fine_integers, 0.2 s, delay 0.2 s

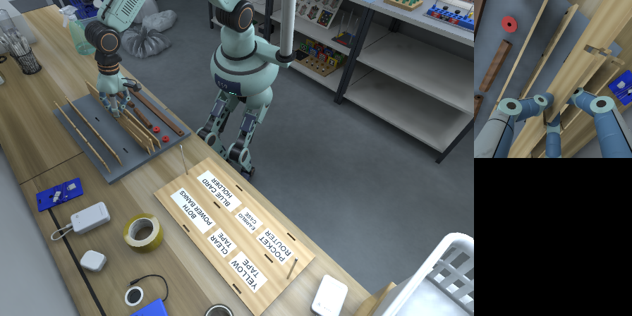R 543 -109 156, 17 -4 -98, 96 -22 18, 10, tips 0 -7 145, 14 9 146, -14 9 147. Base. Camera 941 641 810, -53 -34 -78, -54 84 0
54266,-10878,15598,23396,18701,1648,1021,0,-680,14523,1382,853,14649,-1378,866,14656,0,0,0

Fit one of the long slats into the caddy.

54299,-10787,15616,23389,18697,1626,0,0,860,13556,987,-356,14203,-980,-344,14208,3589,4879,-592
